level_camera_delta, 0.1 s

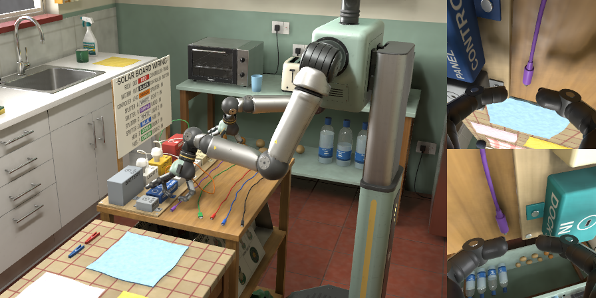R 24 903 2293, -5 91 42, -91 -21 35, 27, tips 0 -23 129, 23 102 129, 0 22 131, -23 103 129. L -174 907 1760, -30 91 -28, 92 19 -35, 27, tips 0 23 129, 23 -103 129, 0 -21 131, -23 -103 129. Base. Camera 947, 0 37 93, 100 -1 0

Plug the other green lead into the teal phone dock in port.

R509499499499500497500t500500500i500500500m500500500r500500500 L506499495498500498499t500499500i500500500m500500500r500500501 B500500500
